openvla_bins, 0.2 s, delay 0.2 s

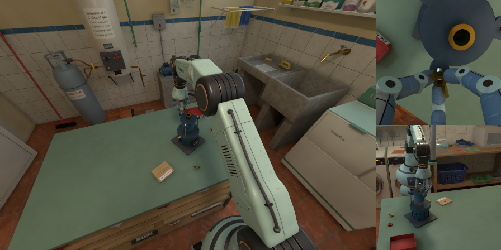R -39 -93 808, 0 70 71, -79 43 -43, 12, tips 0 -13 146, 14 8 146, -10 6 146. Base. Camera 1573, 0 -70 -71

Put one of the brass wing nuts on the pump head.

129 131 131 128 155 156 0 128 128 128 128 128 128 128 128 128 128 128 128
